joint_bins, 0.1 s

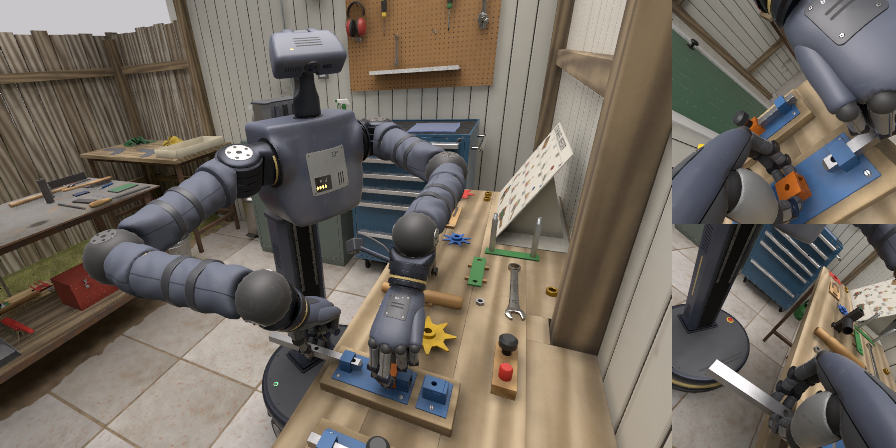R joints 66 67 -69 97 119 -88 -87, 430 -297 44, 0 3 -100, -43 90 3, 9, tips 15 35 124, 24 59 125, 6 59 125, -9 40 61, -20 38 55. L joints 83 -11 -88 56 81 -51 2, 561 -237 51, 2 0 -100, -42 91 -1, 20, tips 16 -28 124, 24 -62 125, 6 -62 126, -10 -43 56, -22 -42 51. Torso joints 640. Base. Camera 850 -530 508, -73 54 -42, 62 78 -8

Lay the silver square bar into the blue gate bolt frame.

129 123 128 123 127 127 128 0 128 128 128 128 128 128 128 128 128 128 128 128 128 128 128 128 128 128 128 128 128 128 14 128 128 128 128 128 128 128 128 128 128 128 128 128 128 128 128 128 128 128
